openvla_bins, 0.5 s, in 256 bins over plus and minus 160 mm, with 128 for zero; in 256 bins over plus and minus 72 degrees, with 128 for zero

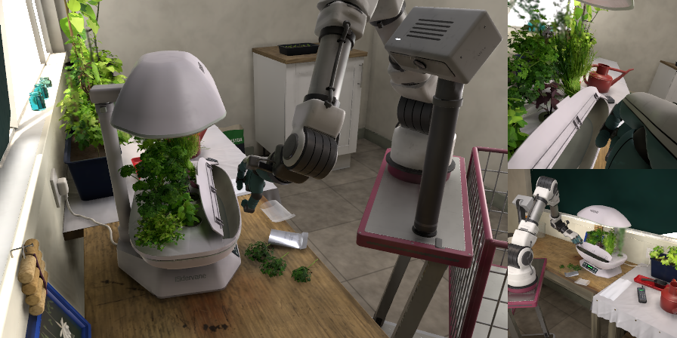R -27 62 843, -39 77 50, -22 -61 76, 24, tips 17 20 107, 17 73 108, 6 43 74, -10 40 66. Camera 588, -3 -91 -42

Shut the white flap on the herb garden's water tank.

134 132 114 130 134 130 64 128 128 128 128 128 128 128 128 128 128 128 128
